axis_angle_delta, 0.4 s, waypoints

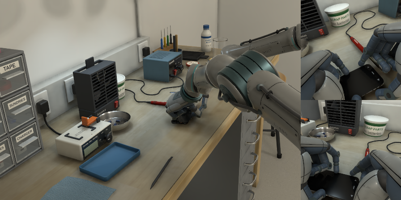R 711 -193 20, -14 55 -82, 97 25 0, 34, tips 15 11 122, 15 84 123, 6 36 86, -8 32 78, -18 32 70. L 699 -154 10, 4 -43 -90, -97 -23 7, 24, tips 17 -17 107, 16 -79 108, 7 -32 69, -8 -29 63, -18 -31 56. Camera 30 674 538, 65 -65 -40, -72 -69 -6

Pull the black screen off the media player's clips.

right position: 0.9 -3.1 2.4; rotation: -0.82 0.00 0.57 0.1; gripper: 3.4; thumb: 0.0 0.0 0.0; index: 0.0 0.0 0.0; middle: 0.0 0.0 0.0; ring: 0.0 0.0 0.0; little: 0.0 0.0 0.0
left position: 0.0 0.1 1.6; rotation: 0.14 0.89 0.44 0.4; gripper: 0.8; thumb: 0.0 -0.6 -0.2; index: 0.0 0.6 -0.2; middle: 0.0 0.0 0.0; ring: -0.1 0.0 -0.1; little: 0.1 0.0 0.0
